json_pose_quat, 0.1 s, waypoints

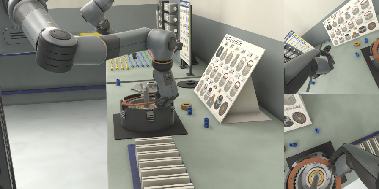R 470 -290 114, -17 68 -71, 26 -67 -70, 0, tips 17 41 122, 24 56 125, 6 54 126, -13 42 57. L 423 44 204, 0 0 -100, -97 -23 0, 0, tips 35 -78 95, 30 -110 121, 6 -40 65, -13 -38 59. Base. Camera 65 -1381 493, 29 91 -29, 95 -31 -4
{"right": {"position": [0.470, -0.290, 0.114], "rotation": [0.380, -0.912, -0.152, 0.029], "gripper": 0.000, "thumb": [0.017, 0.041, 0.122], "index": [0.024, 0.056, 0.125], "middle": [0.006, 0.054, 0.126], "ring": [-0.013, 0.042, 0.057]}, "left": {"position": [0.423, 0.044, 0.204], "rotation": [0.001, 0.783, -0.621, 0.000], "gripper": 0.000, "thumb": [0.035, -0.078, 0.095], "index": [0.030, -0.110, 0.121], "middle": [0.006, -0.040, 0.065], "ring": [-0.013, -0.038, 0.059]}, "base": [0.000, 0.000, 0.000]}

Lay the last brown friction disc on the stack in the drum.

{"right": {"position": [0.470, -0.292, 0.111], "rotation": [0.324, -0.933, -0.156, 0.024], "gripper": 0.001, "thumb": [0.023, 0.074, 0.103], "index": [0.022, 0.034, 0.114], "middle": [0.006, 0.031, 0.111], "ring": [-0.013, 0.043, 0.057]}, "left": {"position": [0.423, 0.043, 0.205], "rotation": [0.004, 0.785, -0.619, -0.001], "thumb": [0.035, -0.077, 0.095], "index": [0.029, -0.110, 0.121], "middle": [0.006, -0.039, 0.065]}, "base": [0.000, 0.000, -0.001]}
